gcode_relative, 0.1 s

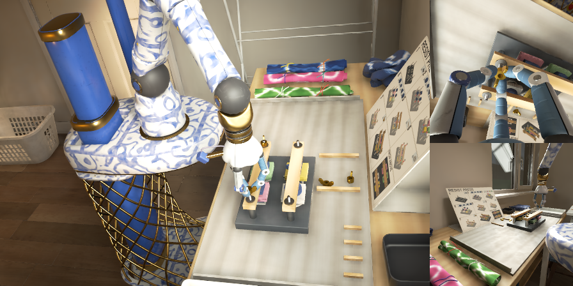R 381 -289 131, 0 -1 -100, 16 99 -1, 13, tips 0 -16 147, 11 6 147, -12 7 147. Base. Camera 604 -1027 830, -29 76 -58, 96 23 -18

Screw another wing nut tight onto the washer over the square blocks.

G91 G1 X-0.4 Y0.0 Z-1.1 A0.0 B0.0 C0.0 S0.4
